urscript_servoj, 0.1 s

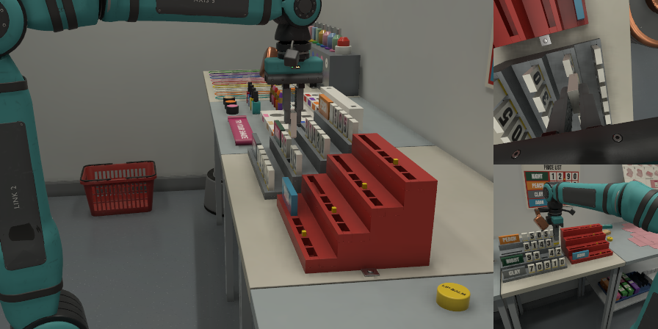R joints -35 -7 102 0 86 -73, 489 296 165, 0 1 -100, -95 -30 0, 11. Camera 624 -823 432, -19 93 -31, 98 20 -1
servoj([-0.6030, -0.1291, 1.7738, 0.0052, 1.4926, -1.2756])
rq_move(230)

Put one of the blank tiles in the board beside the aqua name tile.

servoj([-0.4877, -0.1679, 1.8245, -0.0019, 1.4828, -1.3891])
rq_move(255)
